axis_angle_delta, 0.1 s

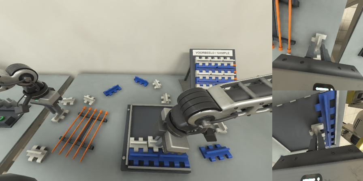R 260 -42 76, -3 21 -98, -99 -14 0, 5. L 327 424 43, -1 0 -100, 0 100 0, 21. Base. Head 10 45. Camera 120 14 452, 70 12 -71, 17 -99 0

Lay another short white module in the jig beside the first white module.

right position: 0.1 0.0 -0.6; rotation: -0.22 -0.92 -0.31 0.1; gripper: 0.0
left position: -0.1 0.0 -0.6; rotation: 0.00 0.00 -1.00 0.5
base: 0.0 0.0 0.0
